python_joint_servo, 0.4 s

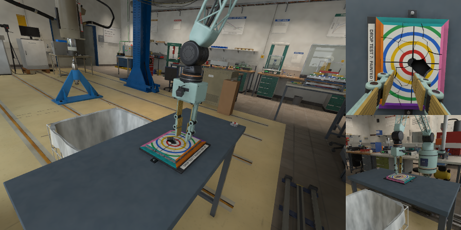R joints -1 46 112 0 23 -85, 751 17 918, 0 0 -100, 100 -8 0, 46. Torso joints 223. Camera 423 563 1258, 54 -75 -37, -78 -62 9
arm.servo_j([-0.022, 0.797, 1.947, 0.007, 0.394, -1.478])
arm.gripper.move(0.046)
torso.move(0.223)

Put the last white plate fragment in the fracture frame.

arm.servo_j([0.082, 0.774, 1.982, -0.006, 0.387, -1.294])
arm.gripper.move(0.051)
